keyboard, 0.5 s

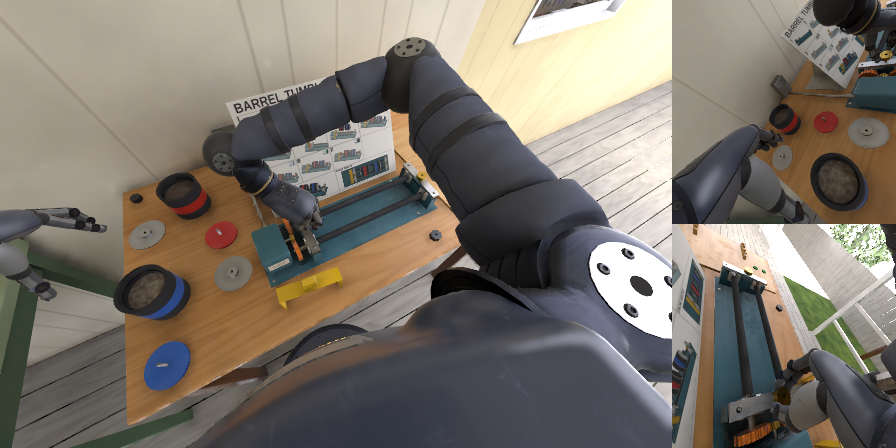R -76 453 286, 0 100 0, 97 0 -23, 20, tips 15 27 124, 24 60 125, 6 63 126, -10 43 56, -22 42 51. L -434 344 147, 0 100 0, -8 0 -100, 96, tips 15 12 123, 21 -106 124, 4 -106 125, -13 -107 122, -28 -104 102. Base. Camera 1385, 0 85 52, 100 0 0

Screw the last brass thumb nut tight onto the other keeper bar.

R> d2 f10 w2 x16 thumb 0 3 0
